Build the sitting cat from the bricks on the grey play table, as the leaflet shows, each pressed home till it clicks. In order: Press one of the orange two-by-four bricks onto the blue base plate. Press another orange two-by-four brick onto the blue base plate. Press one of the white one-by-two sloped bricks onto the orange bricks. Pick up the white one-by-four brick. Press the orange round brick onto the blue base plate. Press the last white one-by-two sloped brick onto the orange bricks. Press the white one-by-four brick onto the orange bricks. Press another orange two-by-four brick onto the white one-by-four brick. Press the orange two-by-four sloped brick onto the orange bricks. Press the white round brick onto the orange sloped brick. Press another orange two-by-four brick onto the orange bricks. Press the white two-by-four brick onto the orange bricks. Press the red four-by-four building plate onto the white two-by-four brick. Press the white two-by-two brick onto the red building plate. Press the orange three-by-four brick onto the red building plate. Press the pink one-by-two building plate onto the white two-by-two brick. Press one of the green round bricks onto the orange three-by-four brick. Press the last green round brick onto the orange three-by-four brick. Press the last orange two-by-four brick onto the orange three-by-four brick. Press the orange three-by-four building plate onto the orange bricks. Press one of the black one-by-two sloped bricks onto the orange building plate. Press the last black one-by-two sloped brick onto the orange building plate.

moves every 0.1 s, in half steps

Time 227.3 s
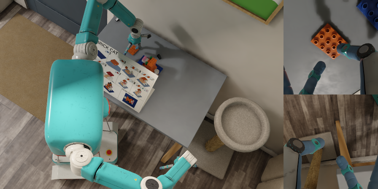C566 R591908318500600500493500600030t500479623i596500609m500521623r404500608e539824279 L529917513500600500577499436029t500521623i596500608m500479623r406500611e472821525

L500500500
L500518500e510506500
L498536500
L500540500
L498534500
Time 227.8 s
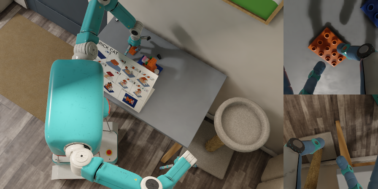C566 R591908318500600500493500600030t500479623i596500609m500521623r404500608e539824279 L530924513500600499577499436029t500521623i596500608m500479623r406500610e475824525

L498518500
hold
hold
Lt500496500m500503500r498500498
Lt500497499m500503499
L500500500t500493497i497500503m500509497r500500499
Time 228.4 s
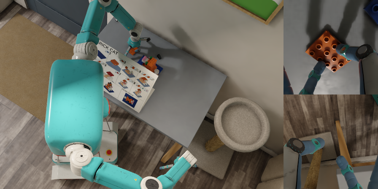C566 R591908318500600500493500600030t500479623i596500609m500521623r404500608e539824279 L530926513500600500577499436026t500519623i596500608m500480623r406500611e476826525

Lt500490495i495500504m500514494r503500502
Li495500504r505500504
Lt500492497i495500504r504500503
Li495500504r503500502
Li495500504
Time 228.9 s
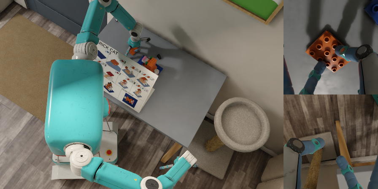C566 R591908318500600500493500600030t500479623i596500609m500521623r404500608e539824279 L530926513500600500577500436024t500518622i589500614m500481623r415500618e476826525

Li494500504r501500500
L498496500i494500504
L500484500
L503464494i495500503
L516438476500498500500
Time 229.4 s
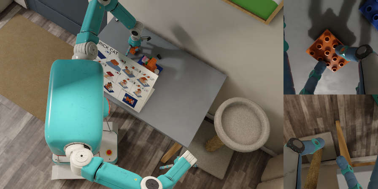C566 R591908319500600500493500600030t500479623i596500609m500521623r404500608e539824279 L530923513500600500577499436024t500518623i583500619m500481622r419500620e475824525

L532420457
L545412441500496500500
L551412430
L556422420500496502500
L561432417500494502500
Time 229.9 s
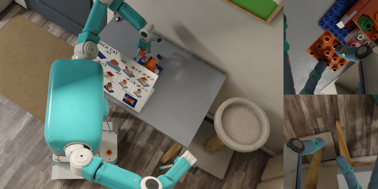C566 R591908318500600500493500600030t500479623i596500609m500521623r404500608e539824279 L543901496500600500579500439023t500518623i580500620m500481622r419500620e481821523

L563450415500494500500
L558470421e575518474
L540494446500498500500e556518479
L519512473e531514487
L504514490e511508496
